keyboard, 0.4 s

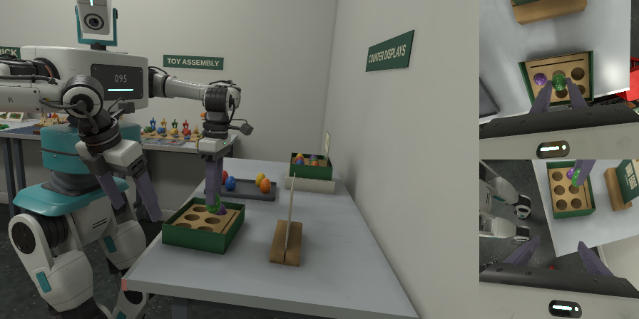R -204 279 663, 21 91 37, 87 0 -50, 100. L -53 316 850, 0 100 0, -25 0 -97, 38. Base. Camera 1200, 1 24 97, 100 -5 0

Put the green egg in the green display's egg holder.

L> d1 f41 w1 x4
